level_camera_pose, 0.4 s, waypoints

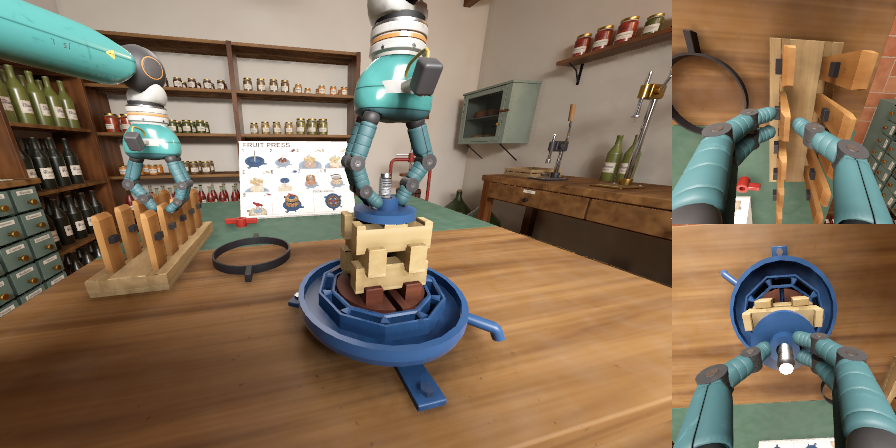R 64 57 311, -2 100 1, -98 -2 -22, 23, tips 0 -22 145, 12 17 146, -12 19 146. L -342 107 477, -3 100 -2, -97 -3 -23, 18, tips 0 18 145, 12 -16 146, -12 -17 146. Base. Head 24 17. Camera 242, 0 30 96, 100 0 0
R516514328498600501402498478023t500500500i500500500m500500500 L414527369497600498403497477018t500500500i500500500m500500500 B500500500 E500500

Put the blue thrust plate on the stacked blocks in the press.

R516514328498600501402498478024t500498500i500501500m500501500 L415527369497600498403497477009t500496500i500505500m500505500 E499500
